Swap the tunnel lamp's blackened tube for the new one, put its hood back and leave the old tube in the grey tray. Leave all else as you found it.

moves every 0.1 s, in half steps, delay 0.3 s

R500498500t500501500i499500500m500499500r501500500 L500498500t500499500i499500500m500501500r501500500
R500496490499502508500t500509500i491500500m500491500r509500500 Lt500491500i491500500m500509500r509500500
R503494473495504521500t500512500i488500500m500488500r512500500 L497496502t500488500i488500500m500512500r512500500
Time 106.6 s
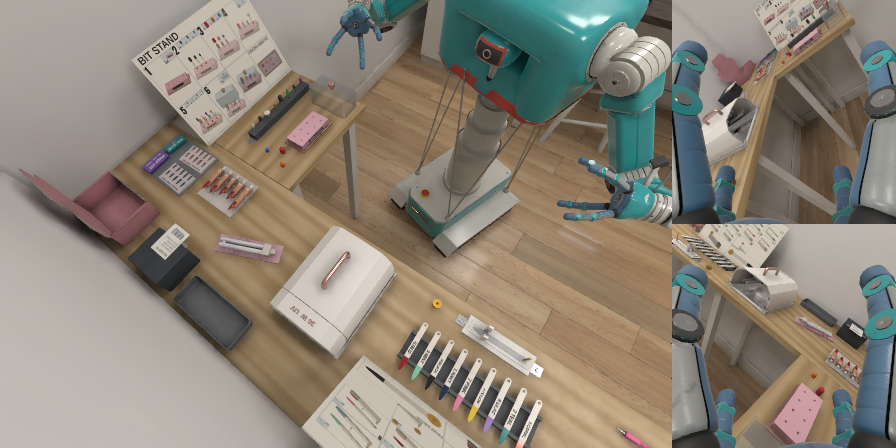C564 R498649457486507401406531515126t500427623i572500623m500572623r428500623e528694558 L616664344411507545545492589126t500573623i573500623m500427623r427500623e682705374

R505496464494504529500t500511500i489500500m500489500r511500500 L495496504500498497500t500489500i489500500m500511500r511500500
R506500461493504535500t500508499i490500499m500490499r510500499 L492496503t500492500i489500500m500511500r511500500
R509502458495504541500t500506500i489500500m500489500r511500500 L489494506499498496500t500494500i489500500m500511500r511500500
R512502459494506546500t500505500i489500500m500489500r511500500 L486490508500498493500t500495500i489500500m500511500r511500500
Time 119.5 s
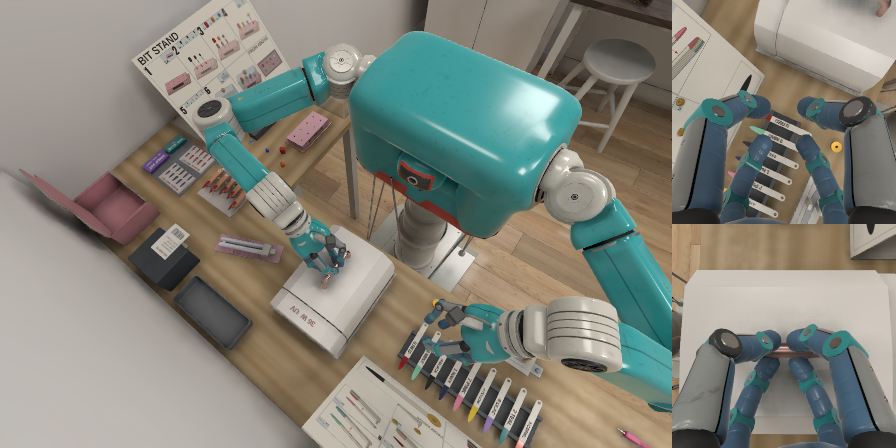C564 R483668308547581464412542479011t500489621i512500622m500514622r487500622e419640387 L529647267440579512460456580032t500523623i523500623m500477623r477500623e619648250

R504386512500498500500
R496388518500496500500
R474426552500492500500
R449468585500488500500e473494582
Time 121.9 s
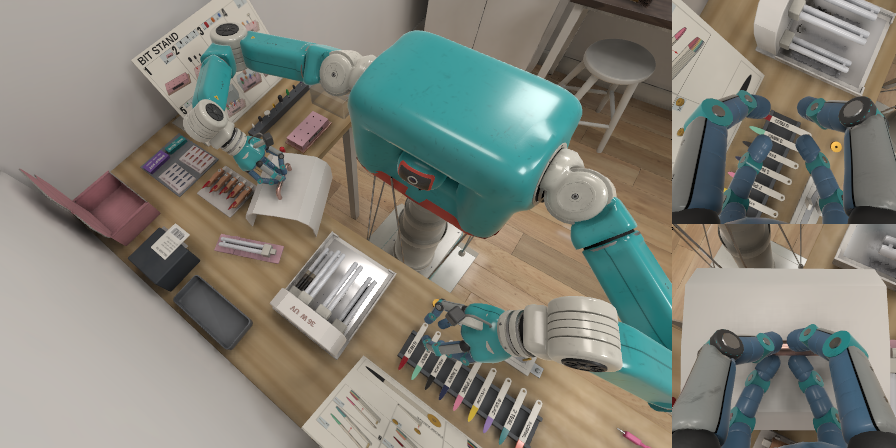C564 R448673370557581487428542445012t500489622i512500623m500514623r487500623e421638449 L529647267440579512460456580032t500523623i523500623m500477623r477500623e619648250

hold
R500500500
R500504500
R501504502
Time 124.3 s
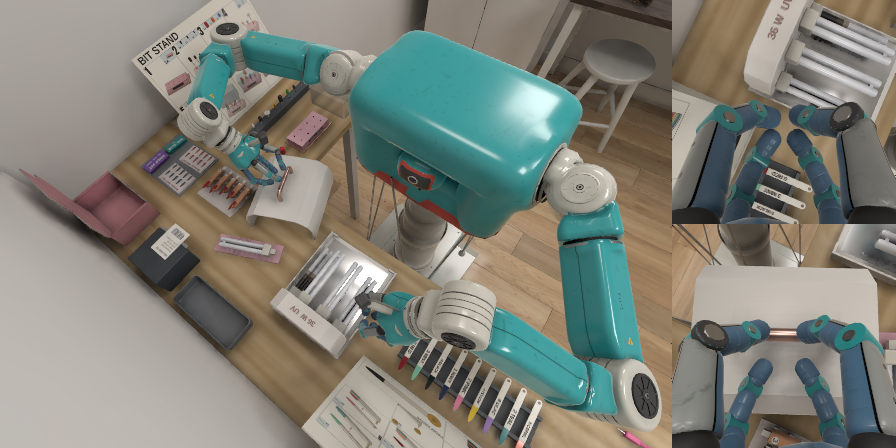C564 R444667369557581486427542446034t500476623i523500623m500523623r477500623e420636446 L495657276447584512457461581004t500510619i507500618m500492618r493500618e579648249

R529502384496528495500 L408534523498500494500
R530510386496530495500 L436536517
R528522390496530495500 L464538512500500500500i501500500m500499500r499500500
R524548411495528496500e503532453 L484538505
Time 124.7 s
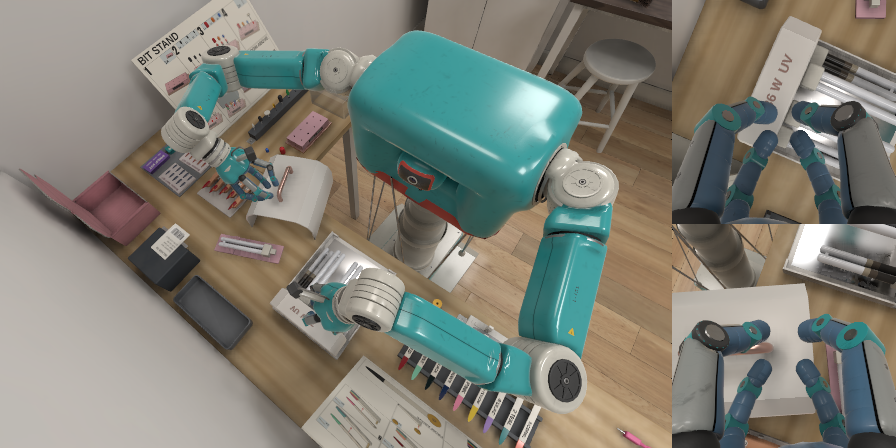C564 R445664348557579477422544456033t500477623i523500623m500523623r477500623e415644426 L472664281454588511455466583021t500518623i517500623m500483623r483500623e558647257

R516568441495524496500e505536479 L495530504e500528507
R509562471496518498500 L501516504e502520503
R504544489497510500500
R503520498 L502496499
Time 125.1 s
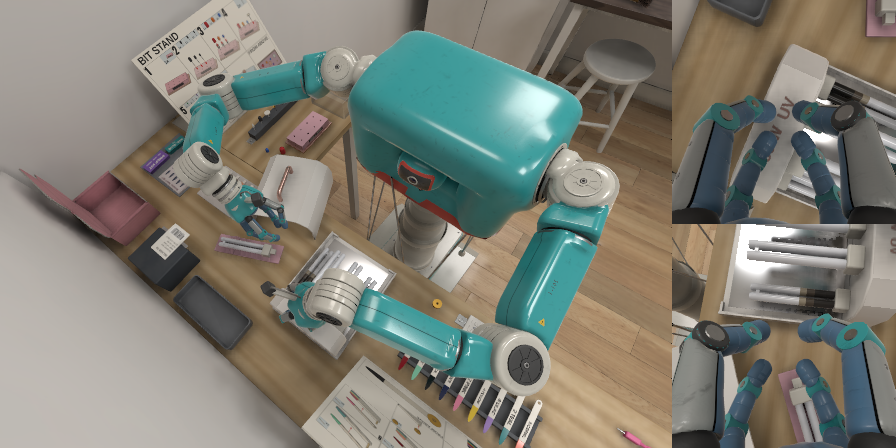C564 R450672326554576464416546472033t500477623i523500623m500523623r477500623e415650414 L464673283455588511455467583022t500518623i518500623m500482623r482500623e554651260

hold
hold
hold
L503500498
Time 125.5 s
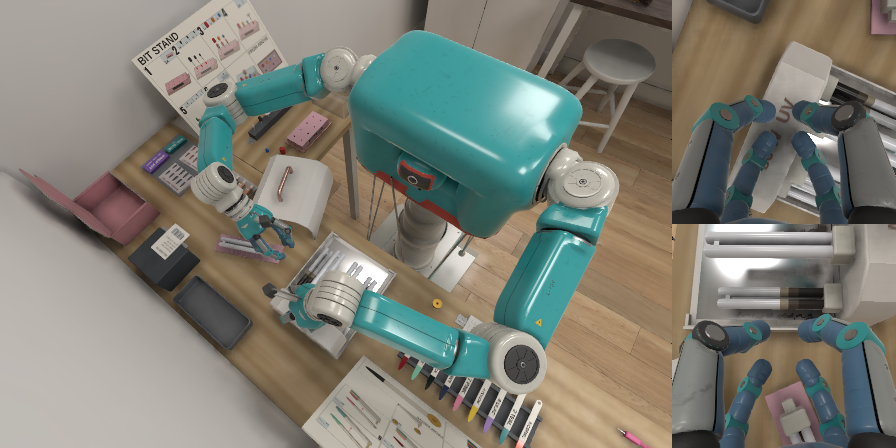C564 R451680323552575460415546477033t500477623i523500623m500523623r477500623e416654415 L464675283454588511455467583022t500518623i518500623m500482623r482500623e554651260

L506506488
L507510485
L505510494
L503510500
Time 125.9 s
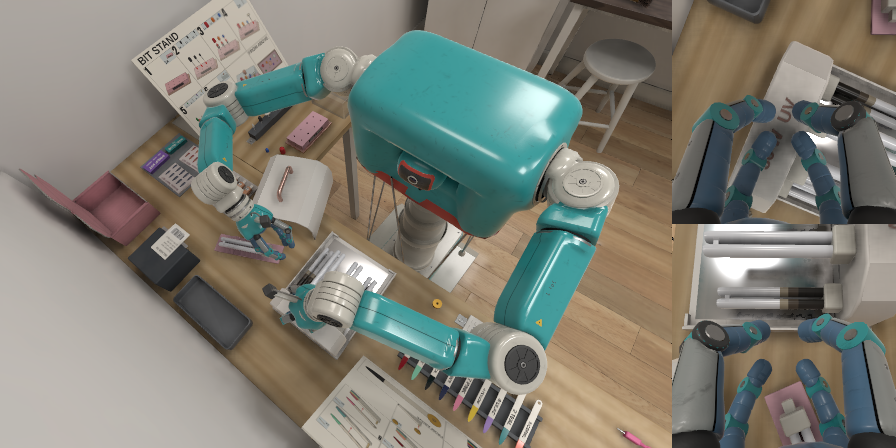C564 R451680323552575460414546476033t500477623i523500623m500523623r477500623e416654415 L464675282454588511455467583022t500518623i518500623m500482623r482500623e555652259

L501514502
L501518502
L501522502
L500524500m500495503r495500503
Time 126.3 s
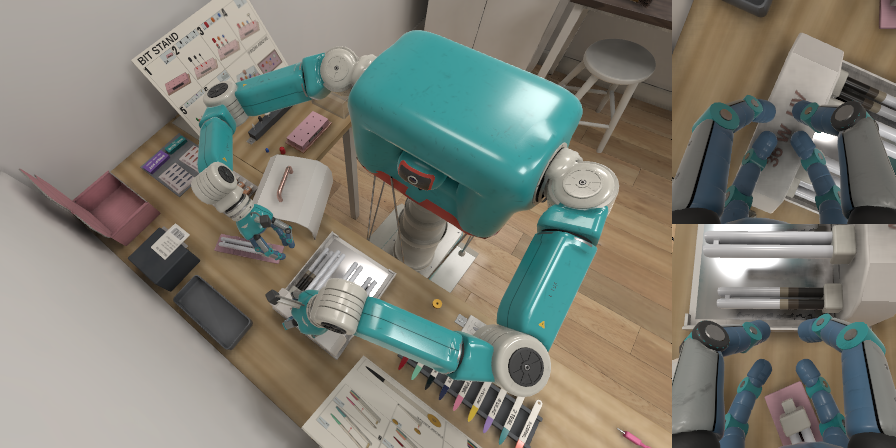C564 R451680323552576460414546476033t500477623i523500623m500523623r477500623e416654415 L465677281454588511455466583020t500518623i518500623m500484622r485500622e556653259

L500526500r493500504
L500526500m500491505r491500505
Lm500490505r489500505
Lm500488506r487500506
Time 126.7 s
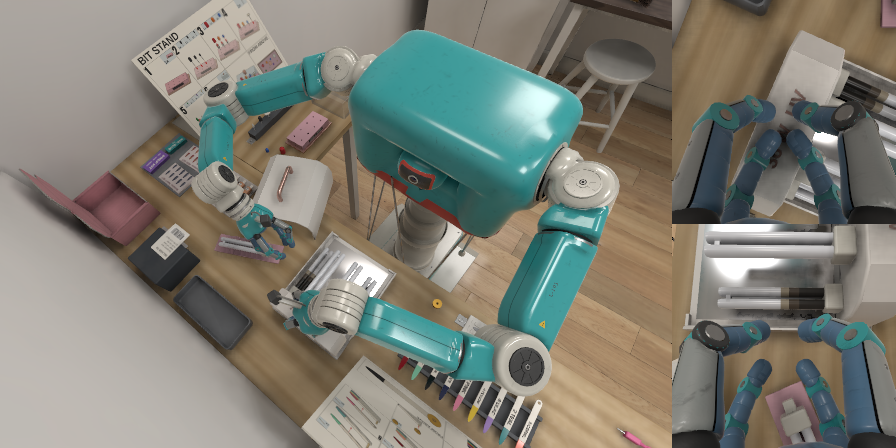C564 R451680323552576460414546476033t500477623i523500623m500523623r477500623e416654415 L465678281453588510455466583016t500518623i518500623m500488620r488500620e557654259

Lm500486506r485500506
Lm500485507r484500507
R502502496t500502499i497500499m500497499r503500499 L498528501m500483507r482500507
R507512492t500507498i491500497m500491497r509500497 L498530501m500482508r481500508
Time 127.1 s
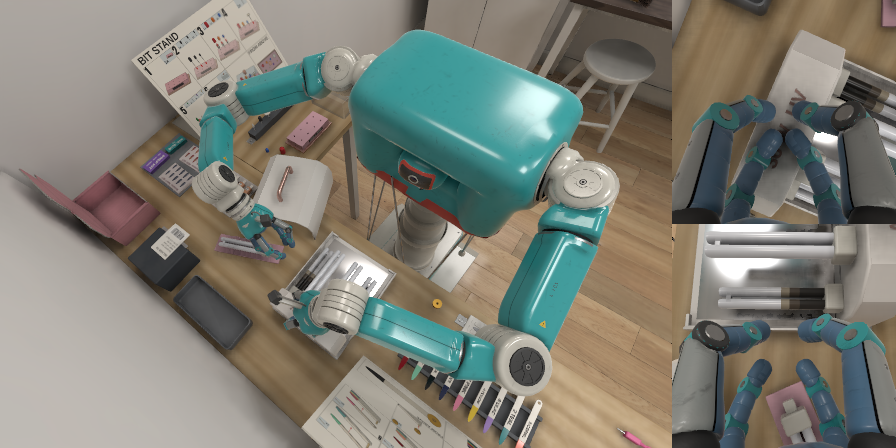C564 R451680323552576460414546476033t500477623i523500623m500523623r477500623e416654415 L465678281453588510455466583015t500518623i518500623m500489620r489500620e557654259

R515528484t500503499i497500499m500497499r503500499 L498532501m500480508r479500508
R527544475t500506498i491500497m500491497r509500497 Lm500479508r478500508
R531548472t500497501i503500502m500504502r497500502 Lm500477508r476500508
R525540477i504500502m500504502 L498534501m500476509r475500509
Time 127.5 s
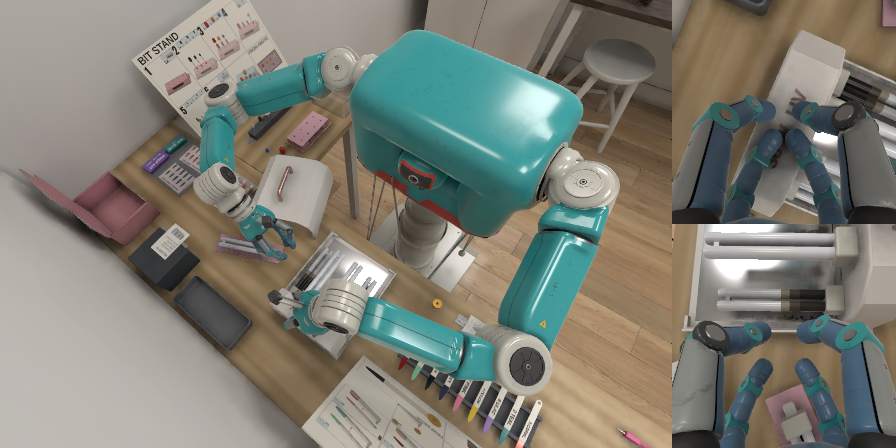C564 R453682322552576460414546476024t500481622i519500622m500519622r481500622e416655413 L465678281453588510455466583015t500518623i518500623m500489620r489500620e557654259

R520530483 Lm500474509r473500509
R517526485r497500501 Lm500473509r472500509
R515524487 Lm500471509r470500509
R511520487 L498534501m500470509r468500509
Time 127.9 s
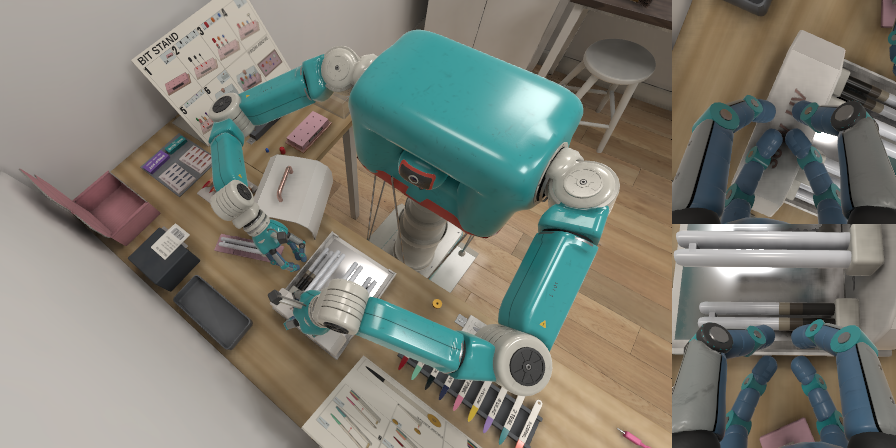C564 R459691317552576460414546476027t500480623i519500623m500520623r481500623e418661408 L465678281453588510455466583015t500518623i518500623m500489620r489500620e557654259

R508512491 Lm500468509r467500509
R502504496 Lm500467508r465500508
Lm500466508r464500508
Lm500465508r463500508
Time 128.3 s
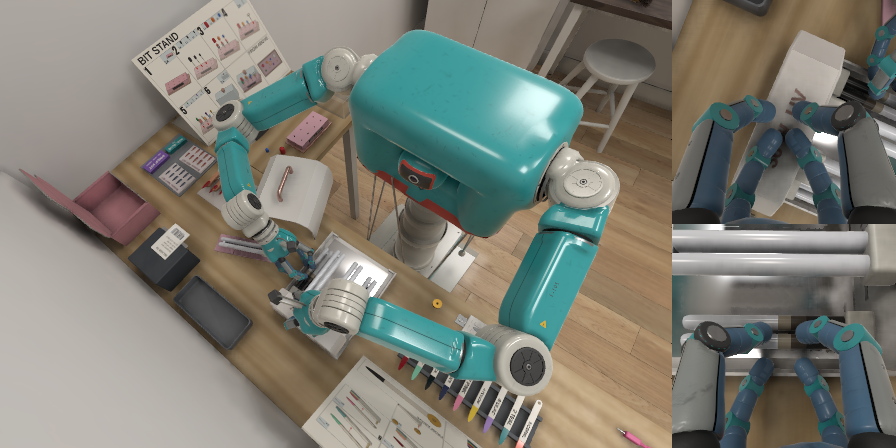C564 R462696314552576460414546476029t500479623i521500623m500521623r479500623e419664406 L465678281453588510455466583016t500518623i518500623m500488621r489500621e557654259

Lm500464508r462500508
Lm500463507r461500507
Lm500462507r460500507
R495500496 Lm500461507
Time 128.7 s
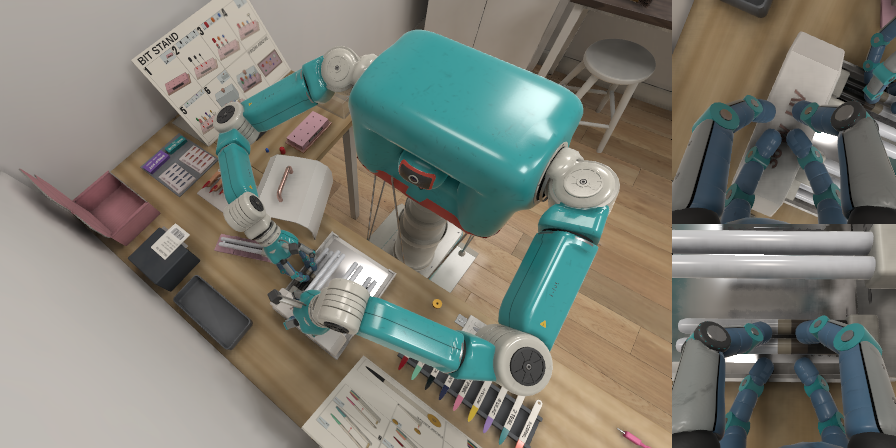C564 R462697314552576460414546476029t500479623i521500623m500521623r479500623e419664406 L465678281452587510456466583017t500518623i518500623m500487621r488500621e557654259

R494500495 Lm500461506r460500506
R496500495 L502538499r460500506
Lm500461506
L502538499r460500506
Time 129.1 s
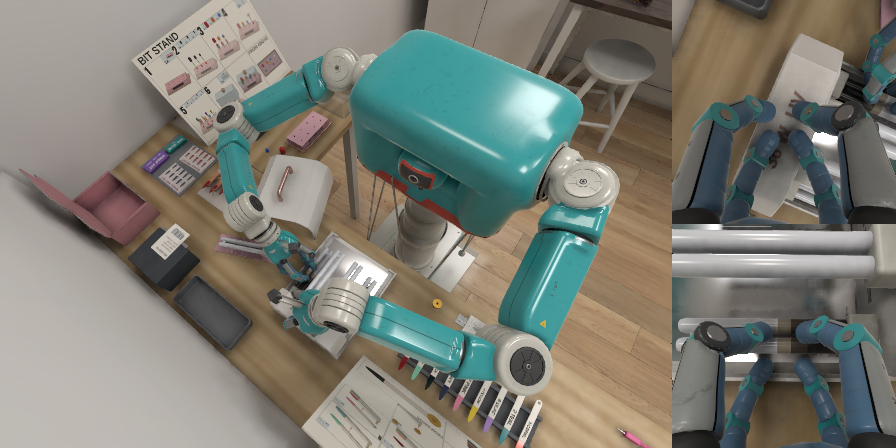C564 R462697314552576460414546477029t500479623i521500623m500521623r479500623e419664405 L465677281452587510456466583019t500518623i518500623m500485622r485500622e557654259

Ri499500500m500499500r501500500 Lm500461505r459500505
R499502498t500504500i495500500m500495500r505500500
R500504497 Lm500461505
Rt500504500i495500500m500495500r505500500 L503538498
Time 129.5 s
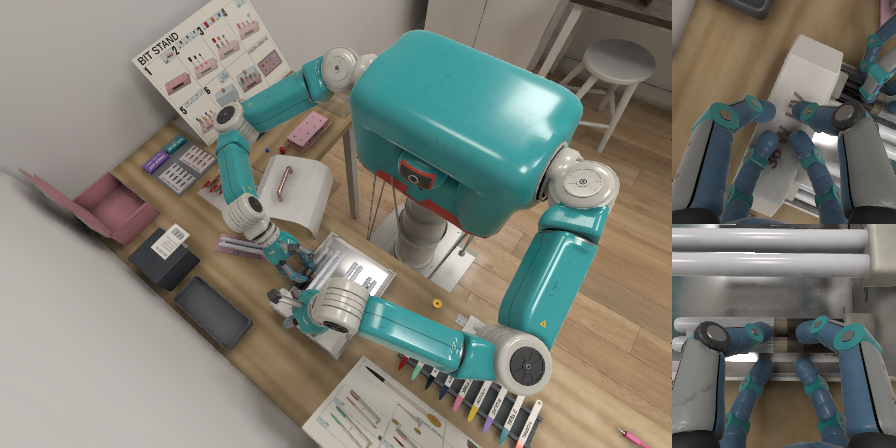C564 R462697314552576460414546476029t500479623i521500623m500521623r479500623e419664405 L465677281452587510456466583020t500518623i518500623m500484622r484500622e557653259

R499504498502502499500t500499500i501500500m500495500r506500500
Rm500495500r506500500
Rm500495500r506500500 L503538498
Rm500494500r506500500 Lm500464505
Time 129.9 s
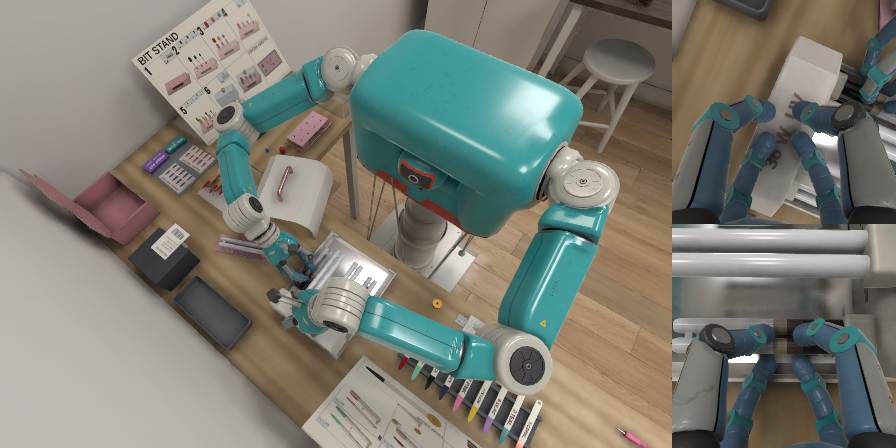C564 R462697313552575459414546477022t500481623i518500623m500516623r484500623e419664405 L465677281452587510456466583022t500518623i518500623m500482623r482500623e557653259

Rm500494499r501500499
R500502497t500506498i492500497m500492496r509500495 Lm500466505
Rt500515493i479500489m500480487r521500486 Lr464500505
Rt500523487i468500479m500471476r531500476 L503538498m500467505
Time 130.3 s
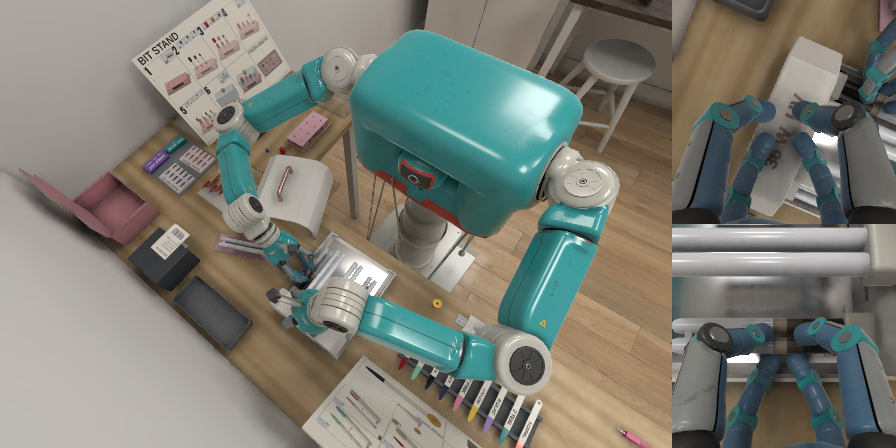C564 R462697314552575459414546477019t500480623i520500623m500512624r488500624e419664405 L465677281452587510456466583024t500518623i518500623m500480623r481500623e556653259

Rt500523486i468500477m500470474r531500475
Ri469500478m500472476 Lm500468505r465500505
Rt500520487
Rt500518489i470500479m500472477r529500477 Lm500469505
Lr466500505
Rt500519489i469500478m500471476r530500476 Lm500470505
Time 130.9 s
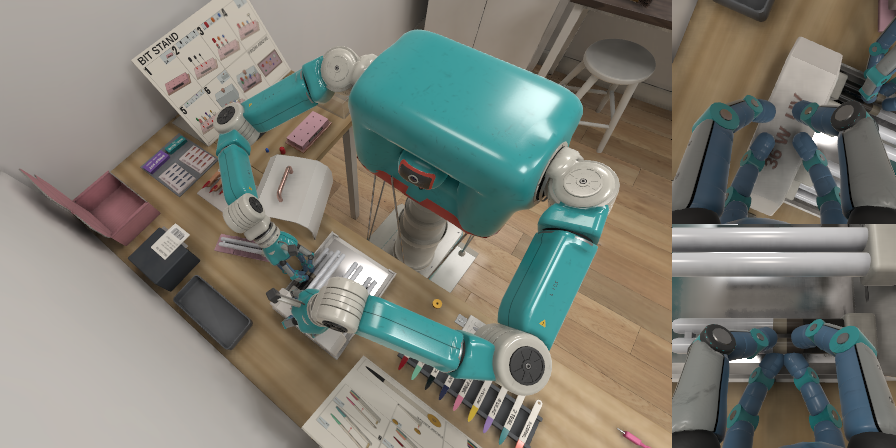C564 R462697313552575459414546477011t500485621i517500622m500509622r491500622e419664405 L465676281452587510456466583024t500518623i518500623m500480623r481500623e556653259

R501500502 Lr467500505
R503500508 Lm500471505
R508500514
R514500519 Lm500472505r468500505
R509498516 L504538499
R508498511 Lm500473505r469500505
